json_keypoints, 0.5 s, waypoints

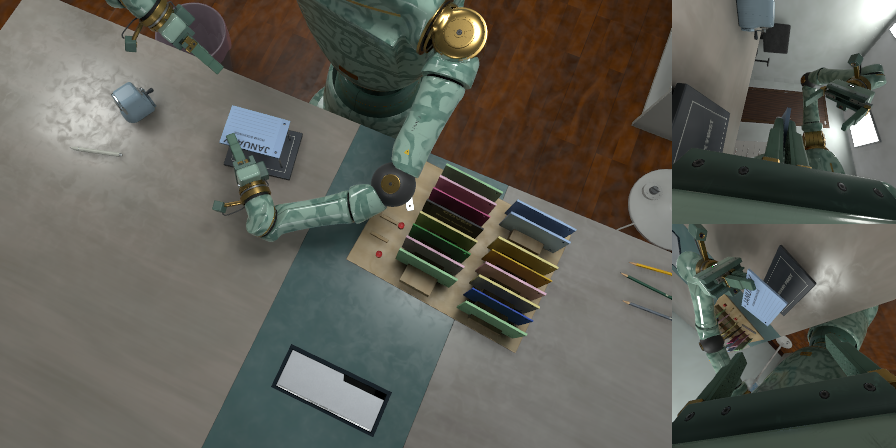R 415 -189 985, -12 62 -77, -28 -77 -57, 110. L 508 -78 874, -50 -86 3, -9 9 99, 4. Base. Camera 765 429 1991, -20 -17 -96, -59 81 -2
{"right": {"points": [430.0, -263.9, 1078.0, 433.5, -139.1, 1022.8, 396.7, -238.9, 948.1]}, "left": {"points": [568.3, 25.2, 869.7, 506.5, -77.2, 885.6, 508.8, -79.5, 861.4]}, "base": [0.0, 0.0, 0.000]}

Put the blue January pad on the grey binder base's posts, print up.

{"right": {"points": [429.7, -263.6, 1078.2, 433.3, -138.9, 1022.9, 396.5, -238.7, 948.2]}, "left": {"points": [564.3, 24.7, 863.6, 501.8, -77.0, 879.5, 503.0, -78.9, 859.7]}}
